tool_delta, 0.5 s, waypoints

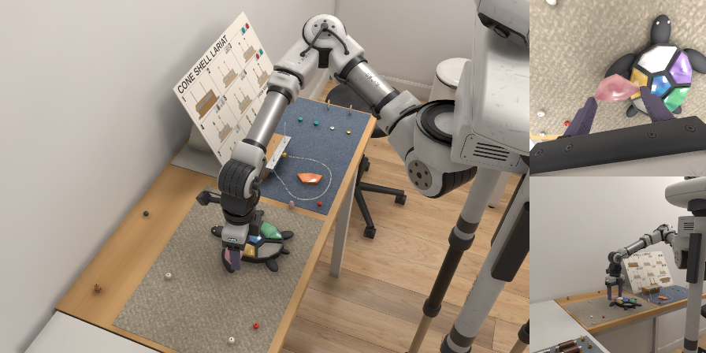R -52 976 758, 0 100 0, 22 0 98, 70. Base. Camera 1040, 0 70 71, 100 0 0

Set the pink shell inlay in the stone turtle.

R441540508500500574490 B500500500
